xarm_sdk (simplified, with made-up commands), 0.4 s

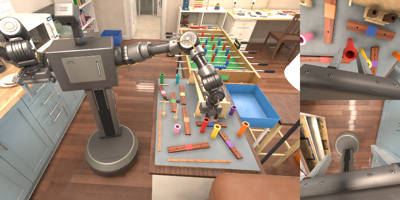R 358 -146 381, 0 0 -100, 0 -100 0, 110. L 441 673 133, 0 0 -100, 22 98 0, 37. Base. Camera 1014 237 866, -73 12 -67, 17 99 0
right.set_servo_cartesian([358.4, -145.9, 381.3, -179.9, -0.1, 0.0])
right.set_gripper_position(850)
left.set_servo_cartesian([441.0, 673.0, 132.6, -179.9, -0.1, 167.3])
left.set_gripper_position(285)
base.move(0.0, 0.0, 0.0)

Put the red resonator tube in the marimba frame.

right.set_servo_cartesian([358.4, -145.8, 381.3, -179.9, -0.1, 0.0])
left.set_servo_cartesian([441.3, 673.8, 172.7, -180.0, 0.1, 167.3])
left.set_gripper_position(239)
